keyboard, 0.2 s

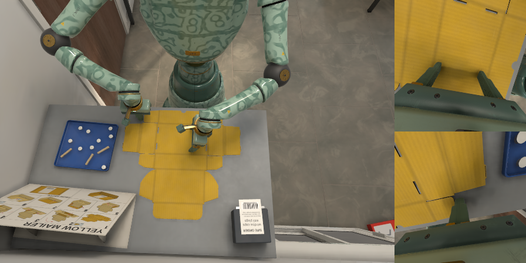R -248 1017 475, -1 100 -1, -100 -1 3, 0. L -28 1012 376, -31 95 1, 3 0 100, 86. Base. Camera 1029, -1 93 37, 100 1 0

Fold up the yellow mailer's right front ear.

R> d5
